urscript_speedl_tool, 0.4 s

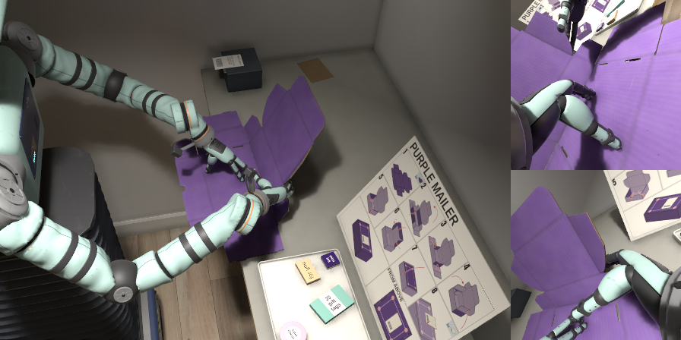R 35 1001 855, -15 30 94, 92 38 3, 81, tips 13 -11 103, 17 92 103, 3 91 105. L -83 1092 942, 4 100 0, -95 4 30, 81, tips 13 10 103, 17 -89 104, 2 -90 105. Base. Camera 1956, 0 75 66, 100 0 0

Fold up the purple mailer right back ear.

speedl(in_tool([-0.042, -0.125, -0.016, 0.00, 0.00, -0.34]), a=5) # right
rq_move(0) # right
set_thumb([0.000, 0.000, 0.000]) # right
set_index([0.001, -0.006, 0.001]) # right
set_middle([0.002, -0.003, -0.001]) # right
speedl(in_tool([0.000, 0.000, 0.002, -0.01, 0.02, -0.01]), a=5) # left
rq_move(0) # left
set_thumb([-0.002, 0.002, 0.000]) # left
set_index([0.000, 0.000, 0.000]) # left
set_middle([0.000, 0.000, 0.000]) # left
set_base([0.000, 0.000, 0.000])
